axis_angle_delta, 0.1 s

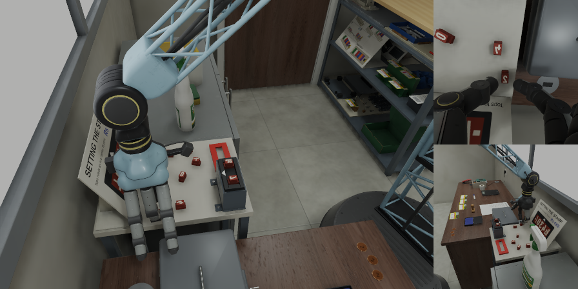R 895 -169 51, -4 5 -100, 22 97 4, 23, tips 0 -24 176, 30 125 157, 0 22 178, -30 122 160. Camera 931 253 598, -30 -67 -68, -91 41 -1

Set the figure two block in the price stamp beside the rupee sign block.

position: -0.1 0.1 -1.5; rotation: -0.25 0.29 -0.92 0.3; gripper: 1.5; thumb: 0.0 0.3 -0.1; index: 0.0 -0.1 0.0; middle: 0.0 -0.4 -0.1; ring: 0.0 0.1 -0.1
